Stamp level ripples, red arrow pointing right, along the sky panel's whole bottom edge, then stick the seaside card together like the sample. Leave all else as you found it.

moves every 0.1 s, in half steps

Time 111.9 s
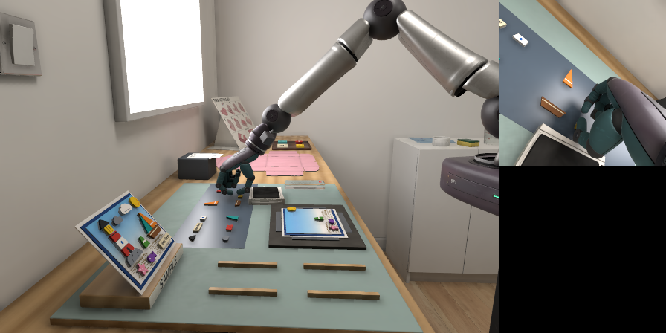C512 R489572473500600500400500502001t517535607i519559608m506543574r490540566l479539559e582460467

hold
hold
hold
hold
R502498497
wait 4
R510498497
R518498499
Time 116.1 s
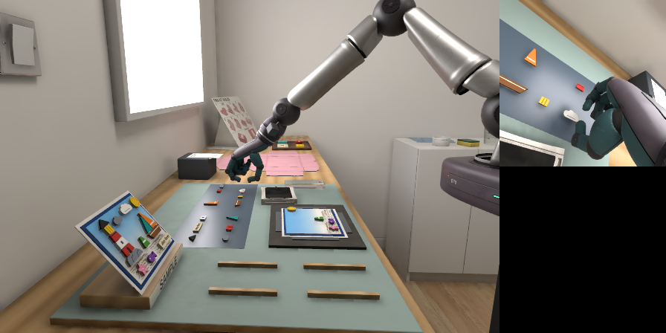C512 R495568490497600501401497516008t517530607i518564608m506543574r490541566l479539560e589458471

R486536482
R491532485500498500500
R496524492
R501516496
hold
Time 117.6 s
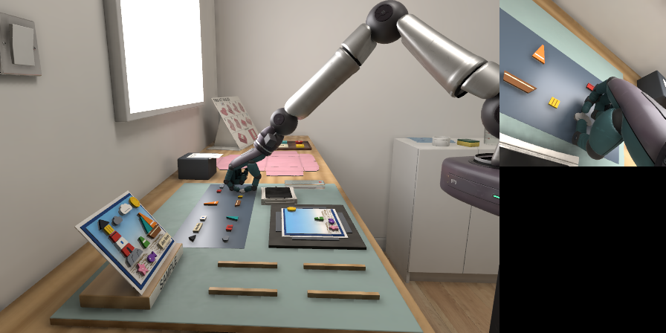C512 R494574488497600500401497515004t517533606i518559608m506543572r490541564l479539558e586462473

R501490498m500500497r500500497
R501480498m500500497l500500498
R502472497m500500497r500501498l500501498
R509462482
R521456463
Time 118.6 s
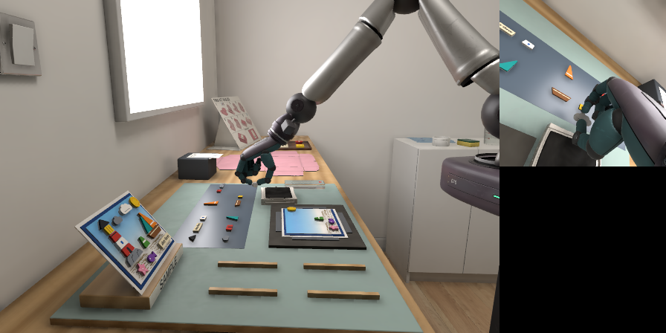C512 R504563467497600500401497515004t517533607i518559608m506543567r490541561l479540555e591448459

R571492368
R571498368
R570504369500502500500
R568512375
R562520386
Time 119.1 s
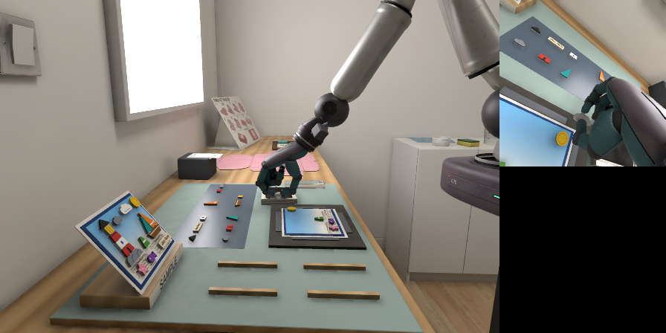C512 R515563444496600500401496515004t517533607i518559608m506543567r490541561l479540555e593439439

R549526412
R534530438
R520524465
R511514483
hold
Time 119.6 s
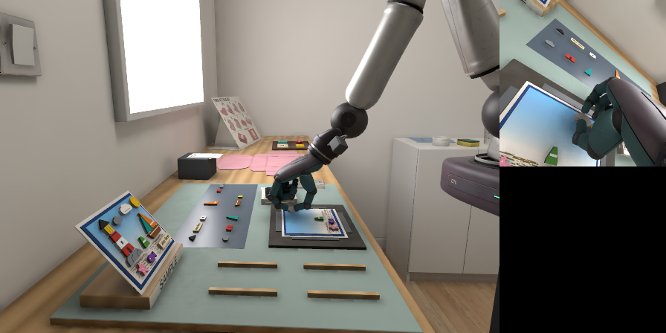C512 R522568431497600500401497515004t517533607i518559608m506543567r490541561l479540555e590438430

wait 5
R500500503
hold
hold
hold
hold
R503502500
R503504500
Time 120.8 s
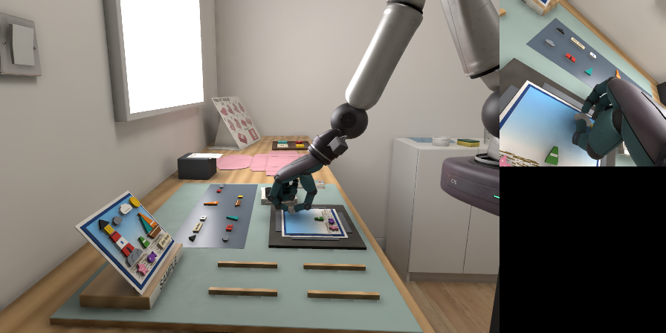C512 R522569431497600500401497515004t517533607i518559608m506543567r490541561l479540555e590439430

R503510500
R500512500
R500512500
R500508500i500498500r500500499
Rt500501500i500499500
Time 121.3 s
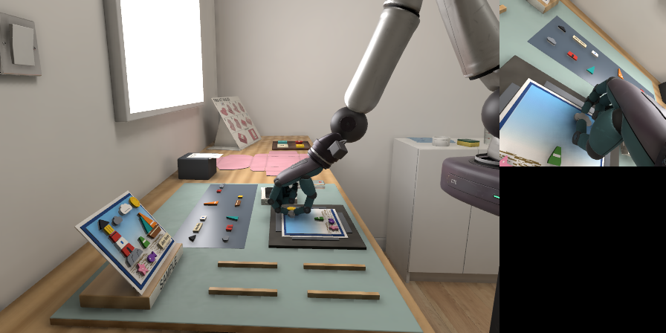C512 R522571431497600500401497515004t517533607i518559608m506543567r490541560l479540555e588440430

Rt500499500i500501500r500500501
Rt500497500i500503499r500500501
R502500501
Rt500499500m500500503r500500502l500500502
R502498501500500497500m500500505r500499503
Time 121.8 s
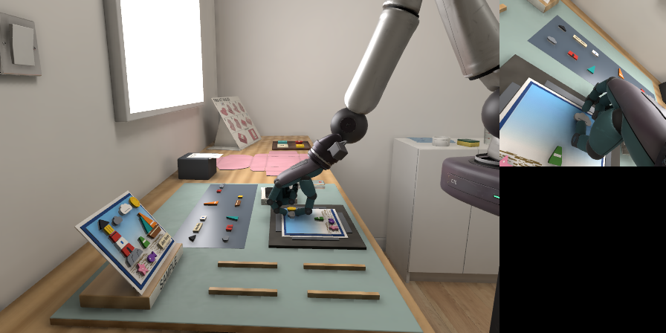C512 R522571431497600500401497515007t517530606i518562608m506543568r491541561l479540555e587440431

R502490501499500492500m500500505
R503480502498500483500m500500504r499500502l500500502
R519480505496500476500r500500502
R536488506495500473500r500500502
R539504505496500479500l500499501
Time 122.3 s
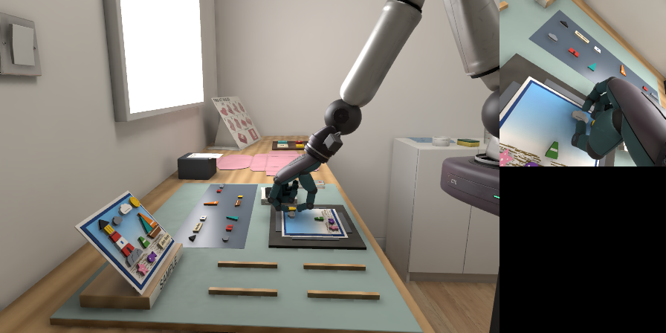C512 R524569432507600499401507515007t517531606i518562608m506543574r490540565l478540558e590438427

R529518505
R516518502
R507514501l501500501
Ri499501501
hold
Ri499502502
Ri499502503
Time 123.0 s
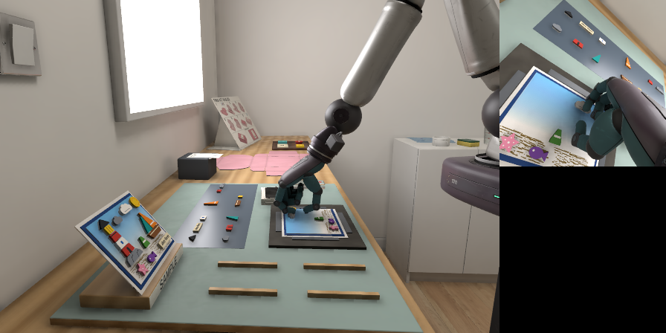C512 R527571432512599498402512515007t517531606i518562606m506543574r490540566l479539560e590438428

R507504501
R506494502
R500480503t500494500i498509503
R472464506500500503500t500493500i498511502
R437452512501500508500
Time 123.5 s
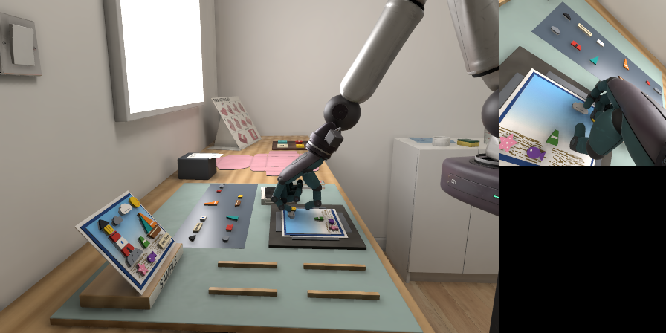C512 R526568432512599498402512515017t517525606i516571609m506543574r490540566l479539560e592437427

R401456516503500512500i500502499
R379470521503502515500i501498499
R365488523502502517500
R362500523504502518500i500498499
R379514521502502517500
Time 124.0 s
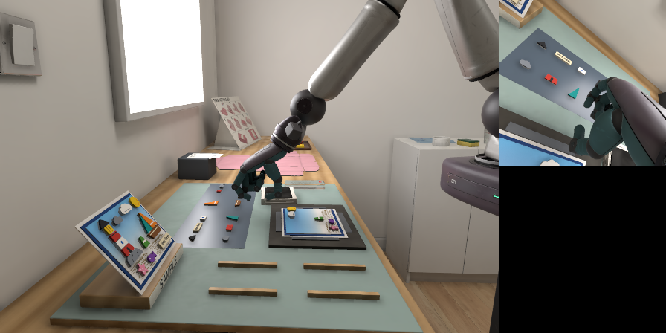C512 R502564436502600500401502516018t517524606i517570608m506543574r490540566l479539560e584441426

R402522517502500514500
R439520510
R468512508501500506500
hold
hold
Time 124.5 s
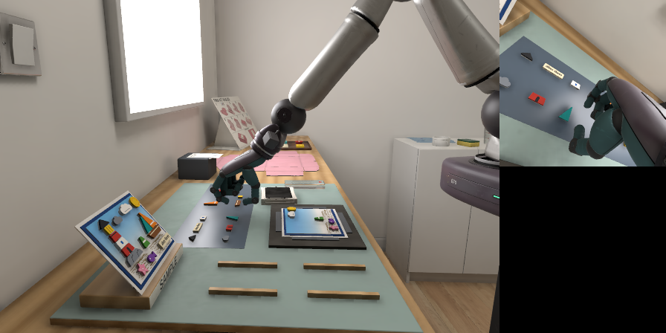C512 R491567438497600500401497516018t517524607i517570608m506543574r490540566l479539560e576448428

R500500500
hold
R500502497
R495514491
R488528483
R486536482
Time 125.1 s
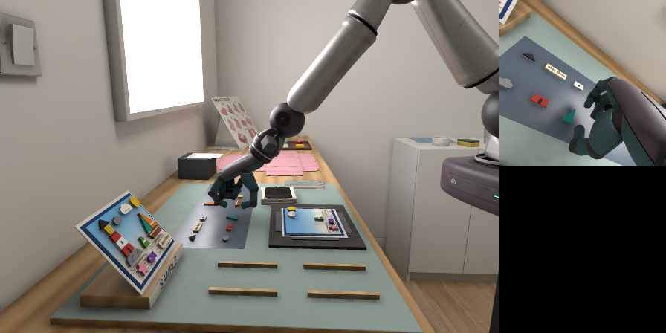C512 R490569437497600500401497516018t517524607i517570608m506543574r490540566l479539560e575449427

R490534487
R497526495
R501516498
hold
R502504501
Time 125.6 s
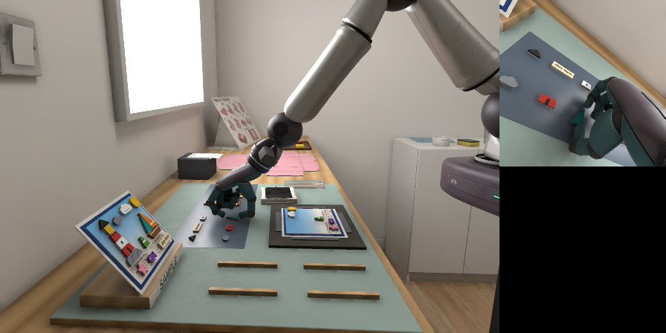C512 R489574436497600500401497516018t517524607i517570608m506543574r490540566l479539560e571452427

hold
Rt500504500i501495500
hold
Rt500504500i500495500
Rt499500500i500495500
Rt500499499i500499499
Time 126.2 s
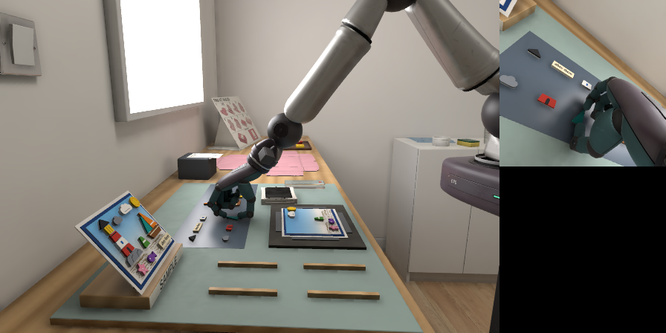C512 R489574436497600500401497516013t517526607i517565608m506543574r490540566l479539560e571453427

Rt500501499i500498499m500500498r500500498l500500498
Rm500500497r500500497
R503494500t500502499i500497499m500500497l500500497
R503490500m500500497r500500497
R503480500m500500497l500500498
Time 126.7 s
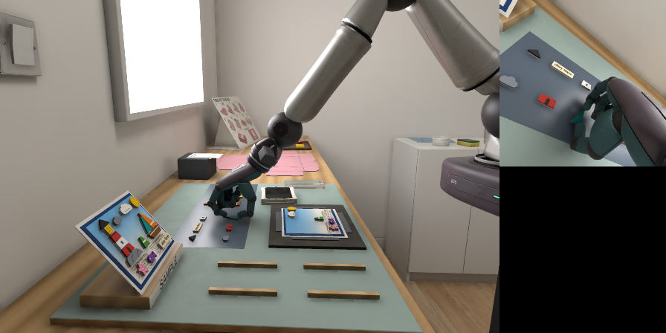C512 R489573436497600500401497516013t517527606i517565608m506543570r490540563l479540557e571452427

R504472501r500501498l500501498
R516462500m500501498
R533456500
R564456500
R594460500
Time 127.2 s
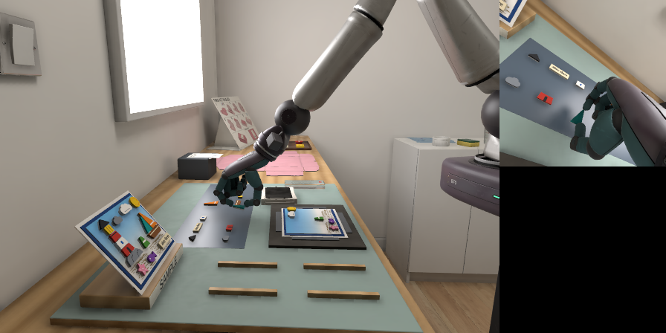C512 R494566435497600500401497516013t517527606i517565608m506544567r491541561l479541555e577447426

R617470501i501496499r499501499
R627480501
R634492499500498500500
R634500499
R625512500e560474537
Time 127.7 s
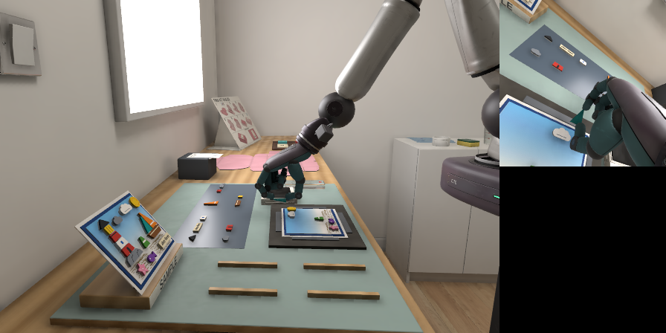C512 R516563435497600501401496516013t517527606i518565608m506544567r490542560l478541555e592437430

R612520500
R587528500
R558530500
R533524500
hold
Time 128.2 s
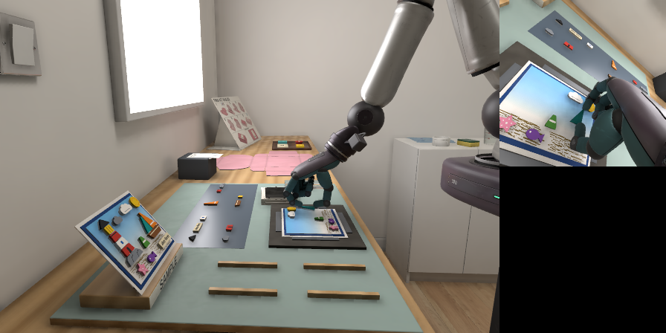C512 R532568435497600500401497515013t517527606i518565608m506544567r490542560l478541555e596436436

R507506501
hold
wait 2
R503502502
R502506504
R502510504
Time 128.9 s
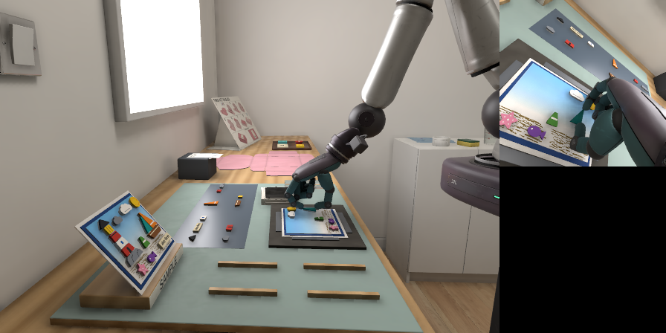C512 R533569435497600500401497515013t517527606i518565608m506544567r490542560l478541555e595437436

R500512503
R502512501
Rt500501500i500497499
Ri500499500
Rt500499500i500501500
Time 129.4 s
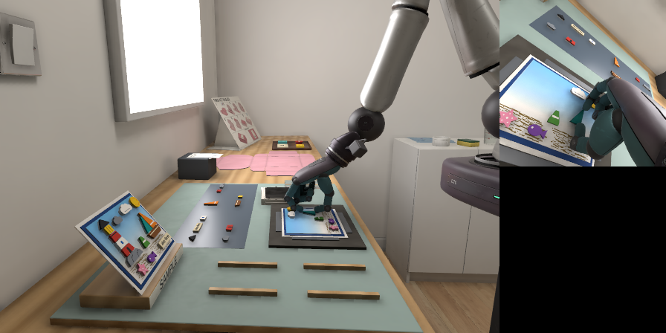C512 R532571436497600500401497515013t517527607i518565608m506544567r490542560l478541555e593438437

Rt500497501i500503500
hold
Rt500499500i500503500m500500502r500500502l500500501
Rm500499504r500498503l500499503
R502490501499500494500m500499505r500498503l501498503
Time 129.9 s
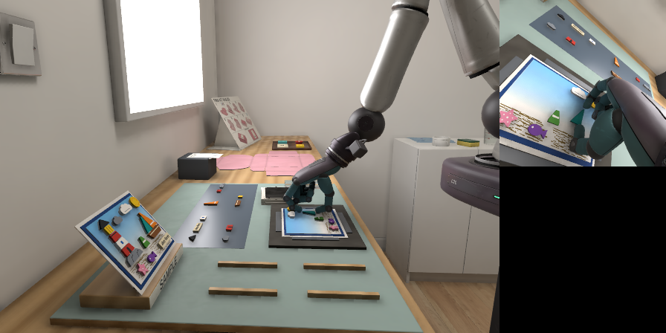C512 R533571436497600500401497515017t517525607i518569608m506544569r490541562l478540556e593438437

R504482501497500488500m500500504r500499503l501499503
R525482494496500482500m500500503
R547490489498502480500r500500502l500500502
R548506487l500500501
R535518492499500492500r500500501
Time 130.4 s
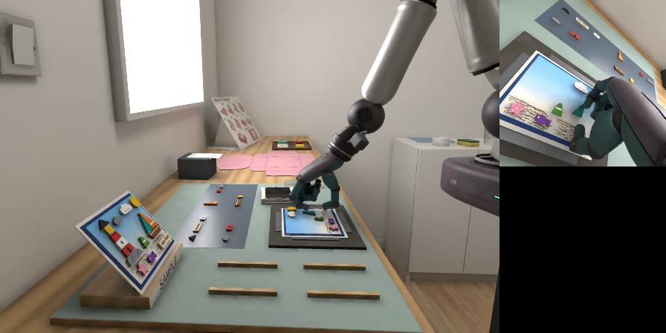C512 R538569434507600499401507516017t517525607i518569608m506543574r490540565l479539559e597435433

R518518496
Ri499500500
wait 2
R507510501
hold
R507508501
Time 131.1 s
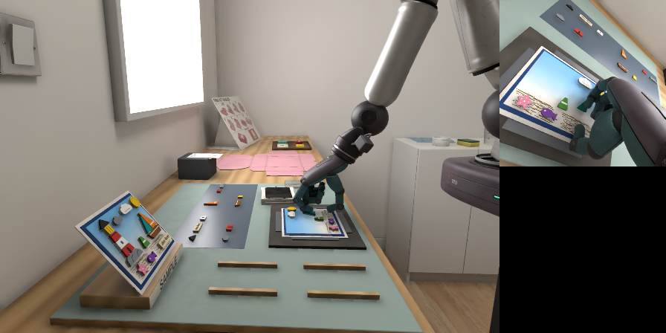C512 R539571434507600499401507515017t517525607i517569606m506543574r490540566l479539560e597436434

R507496501i499500502
R502482504t499496500i498505503
R476468514
R442458528500500503500i499505501
R408460542i500501499
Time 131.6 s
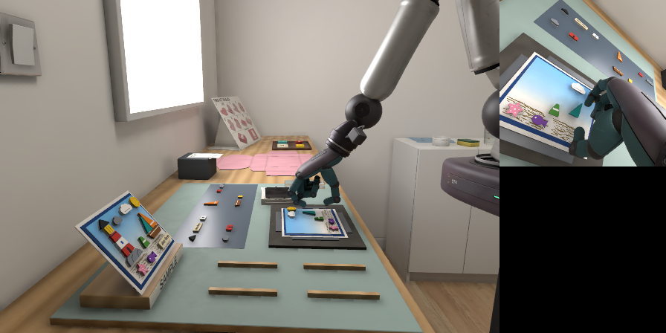C512 R535566436507600499401508515023t516521607i516574609m506543574r490540566l479539560e599434432

R388470552501500506500
R376480557501498506500i500499499
R370486561501498508500
R370492561501498508500
R370496561501500508500
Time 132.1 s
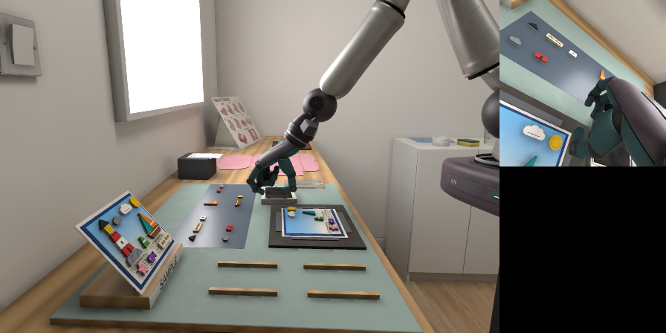C512 R513563446504600499401504515023t516521607i516573608m506543574r490540566l479539560e591439438

R370500561501500508500
R370502561501500508500
R370506561501498508500
R374510559501498508500
R391516551
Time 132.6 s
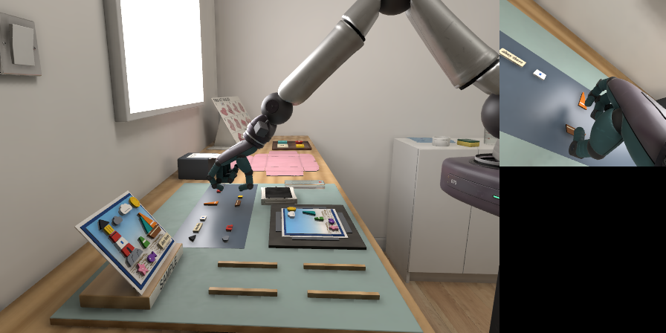C512 R488564457500600500401500514023t516521607i516573608m506543574r490540566l479539560e578451445

R412520540502500507500
R445516525
hold
R491502505
hold
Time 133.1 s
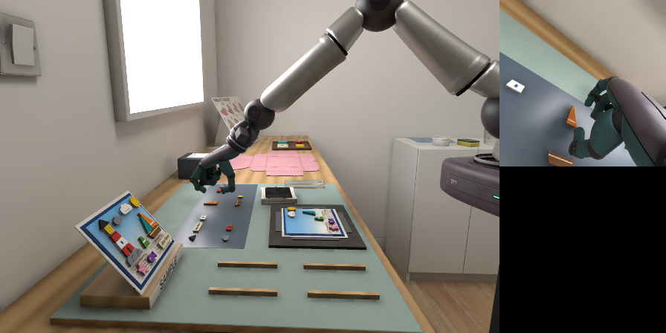C512 R476567463497600500401497514023t516521607i516573608m506543574r490540566l479539560e571458448

hold
hold
R493514489
R486528482500498500500
R486536482
R491534485
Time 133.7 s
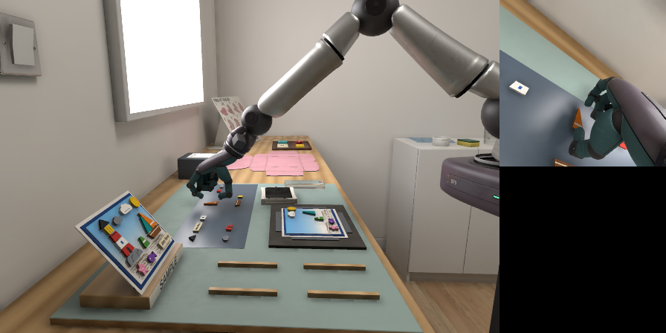C512 R474571461497600501401497513023t516521607i516573608m506543574r490540566l479539560e569461447

R498524493
R500516497
R501508498
hold
hold
R503500500t501505500i501495500
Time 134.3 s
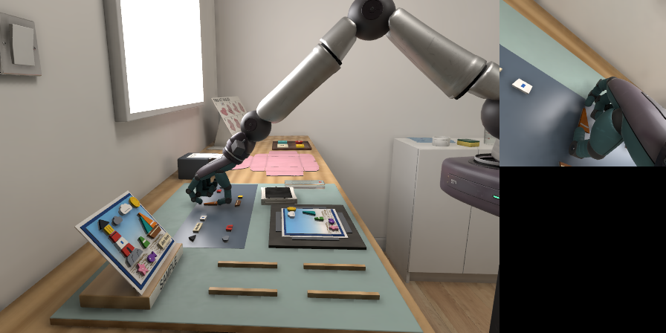C512 R474574460497600501401497513023t516521607i516573608m506543574r490540566l479539560e567463447

hold
Ri501495500
Rt500498500i501495500
Rt500500499i500498499
Rt500501499i500498499m500500497r500501498l500500498
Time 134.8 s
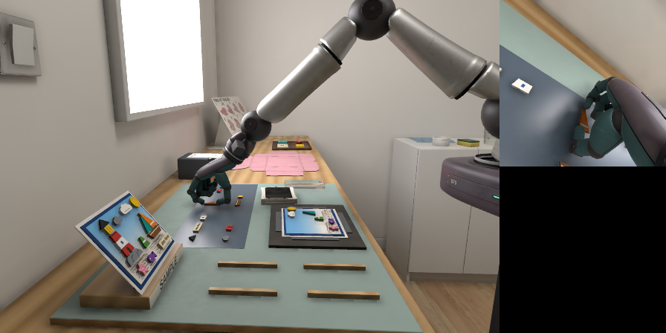C512 R473574460497600501401497513018t517522607i518568608m506543574r490540566l479539560e567463447

Rt500503499i500497498r500500497l501500497
R503496500m500500497r500500497
R501490498m500500497r500500497l501501497
R500480500m500500497
R504470498r500501498
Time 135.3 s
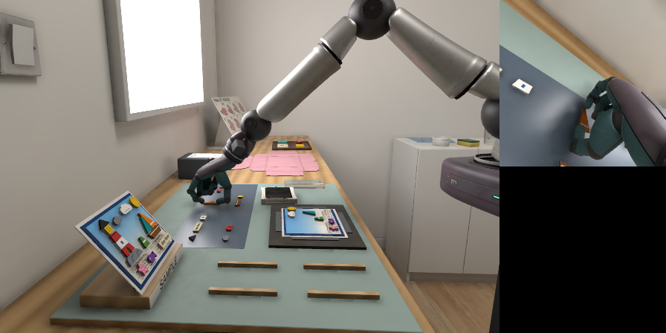C512 R474573460497600500401497513018t517524607i517568608m506543569r490541561l479540555e568463447

R519462492
R541456484
R574458471
R602462461
R625472451
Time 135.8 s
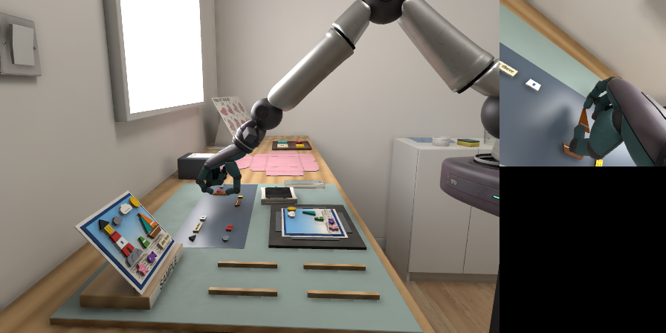C512 R482566457497600501401497513018t517524607i517569608m506543568r490541561l479540555e575454445

R635478446
R639486444
R639492444
R640500445
R639506447
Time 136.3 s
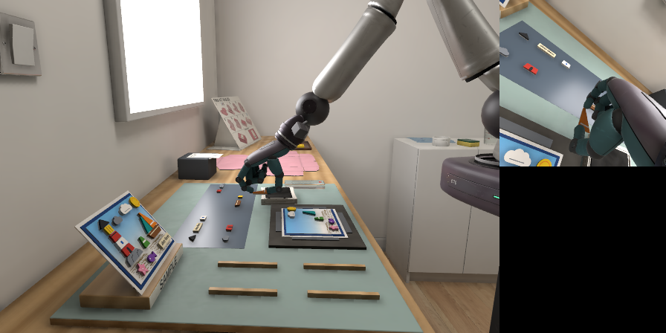C512 R508563446496600501401496513018t517524607i517568608m506543568r490541561l479540555e590441441

R633514447
R622520451
R597528462
R569530473
R540524485e493504512
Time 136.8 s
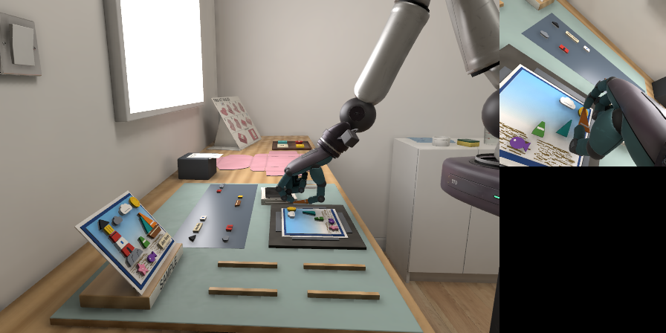C512 R529567437496600501401496513018t517524607i517568608m506543568r490541561l479540555e597437438

R521514493
hold
hold
hold
hold
R502502501
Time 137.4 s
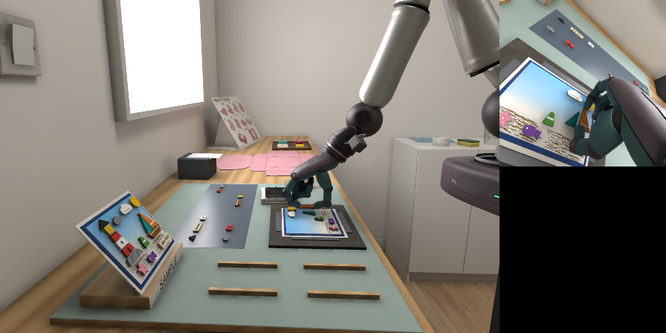C512 R532569436497600500401497513018t517524607i517568608m506543568r490541561l479540555e596437440

R502506501500498500500
R502510501
R502512501
R502510501
R501508498t499501499i500497499m500501499l500500499
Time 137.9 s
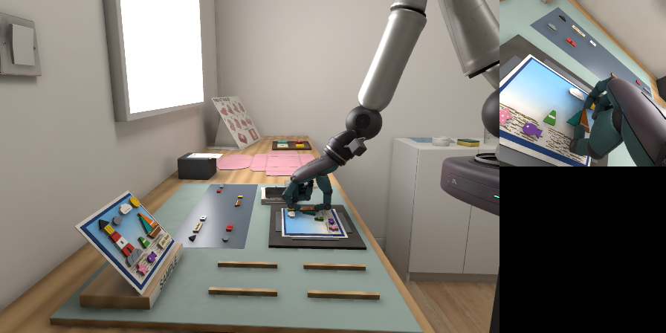C512 R532571437497600500401497512018t517524607i517568608m506543568r490541561l479540555e594438441

Rt500501500i500499500m500500499l500500499
R501502498t500499500i500501500m500499500l500500501
Rt500497500i500503500m500499501l500500501
hold
Rt500499500i500503500m500500502r500500502l500500501
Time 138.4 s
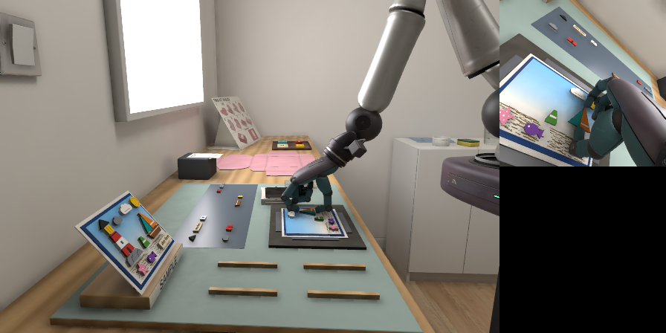C512 R532571436497600500401497512021t517521607i517571608m506543568r490541561l478540555e594439441

R502498501m500500504l501499502
R502490501499500494500m500501504l501499503
R506480502499500489500m500501504r500500502
R531482506498500486500r500500502l500500502
R555490511497500485500r500500502
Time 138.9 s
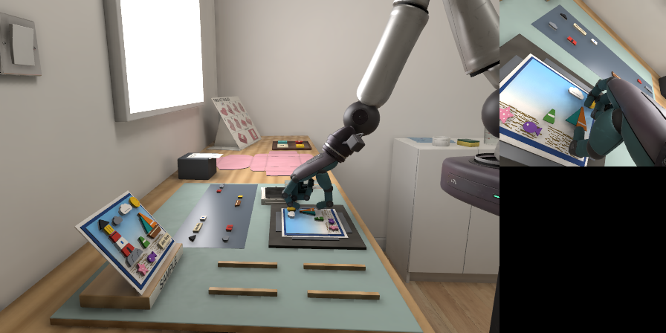C512 R534569437502600500401502512022t517521607i517572608m506544574r490541564l479539559e596437439

R558508510497500488500r500500502l500500501
R539520508
R520520503r500499501
hold
Ri499500501
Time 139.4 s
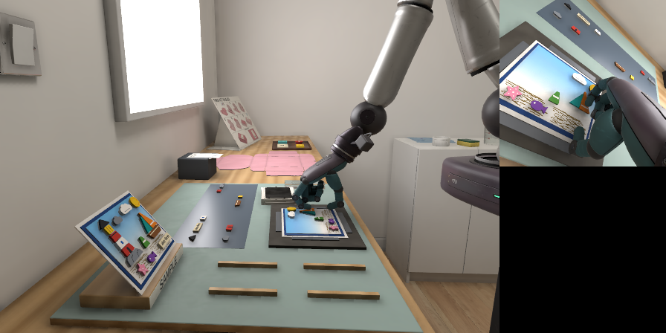C512 R539571438506600499401506512022t517521607i517572606m506544574r490540566l479539559e598436441

Ri499500502
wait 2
R506496499i499500503
R500482503t501506500i500495503
R480466515500500500500t500507500i500496502
R452456528t500504499i500498499m500500499r500500499l500500499
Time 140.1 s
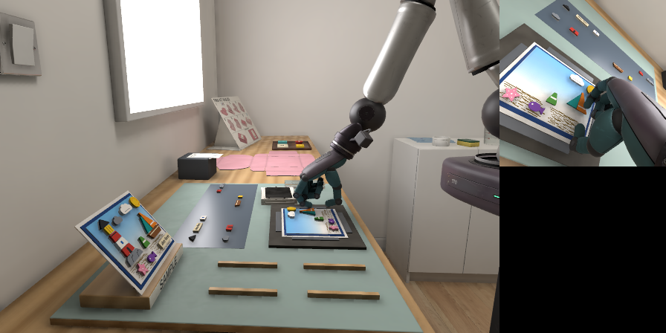C512 R538568439506600499401506512015t517527607i517569609m506544574r490540566l479539559e600435440

R422458543502500504500t500502499i500499498m500500497r500500497l500500497
R403468556501502506500i501494500m500500501r500500501l500500501
R392480563501502506500t500501500i500496500
R387488566499502507500t500502500i500496500m500500502r500500502
R387494566501502508500t500503500i500497500
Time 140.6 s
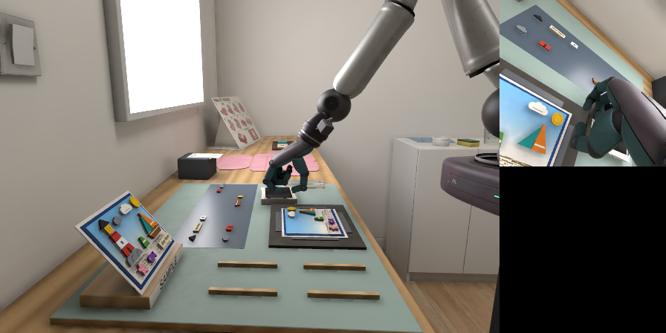C512 R519563449503600499401503513010t517529606i518564608m506544574r490540566l478539560e597438443

R385500565501502508500t500503500
R388506564501502508500t500501500i500499500
R392510563502502507500t501501499i501497499m500500499r500500498l501500498
R407516554502502507500t500501500i500499500m499500500r499500500l501500500
R427520541i500498499m500500499r500500499l500500499
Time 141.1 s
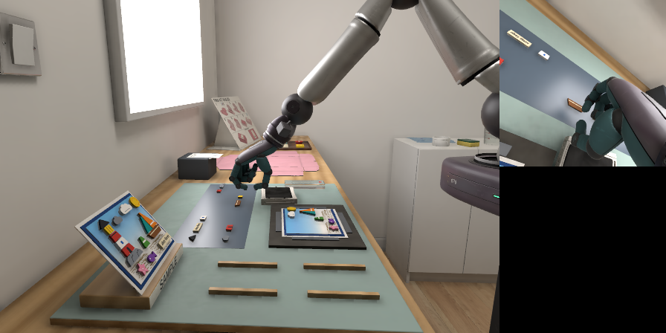C512 R498565461499600500401499514006t517531606i518561608m506544574r490540566l479539559e586447451

R455518525t500500501i500500501m500500501r500500501l500500501
R476510514500500503500t500501500i500501500
hold
hold
hold
hold
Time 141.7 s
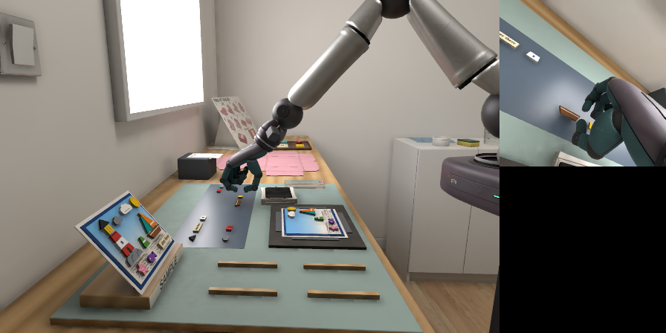C512 R493567464497600500401497514005t517533606i518562608m506544575r490540566l479539560e582451453

R496516489
R489530481
R488538480
R490534487
R495524493
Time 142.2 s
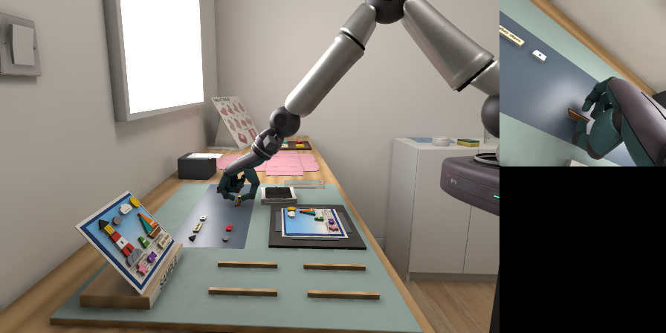C512 R492572461497600500401497514005t517533606i518562608m506544575r490540566l479539560e578454452

R500516497
hold
hold
hold
Rt500504500i500495500
hold
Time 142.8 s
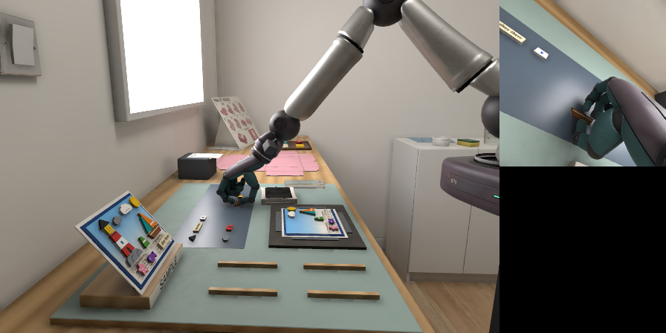C512 R491574461497600500401497514004t517533606i518561608m506544575r490540566l479539560e577455453

hold
Rt500498500i500495500
Rt500499499i500498499m500500499l500500499
Rt500501499m500500497r500500497l500500498
Ri500499498l501500497
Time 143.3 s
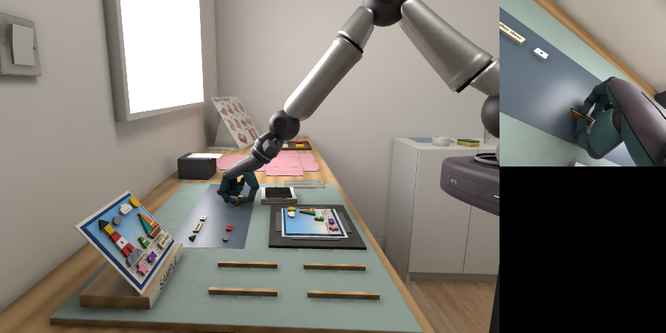C512 R491574461497600500401497514002t517534606i518557608m506544573r490540566l479539559e577455453

R503494500i501497499m500500497r500500497
R501490498m500500497r500500497l501500497
R500480500t500502499m500500497
R504472498t501503499m500500497r500501498l500501498
R519460492
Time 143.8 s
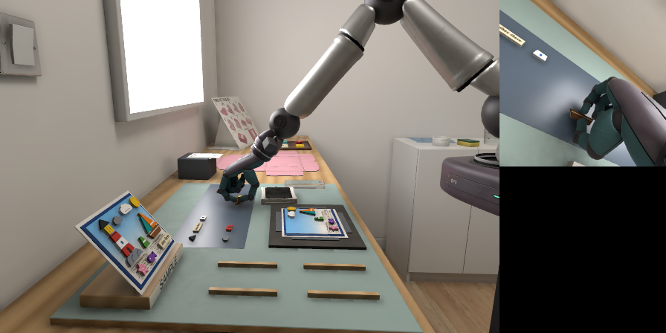C512 R491572461497600500401497514001t517534606i519557608m506544569r490540561l479539555e578454452

R540454478
R572456460
R599460446
R620472435
R631480430
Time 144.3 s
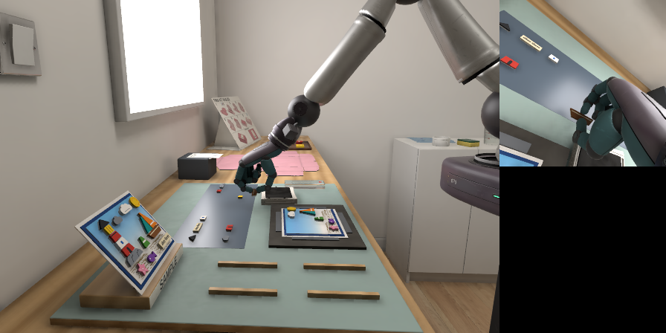C512 R502565455497600500401497514001t518534606i519557608m506544568r490541561l479540555e588444447

R635492429
R635500429
R630510429
R619520436
R595528450
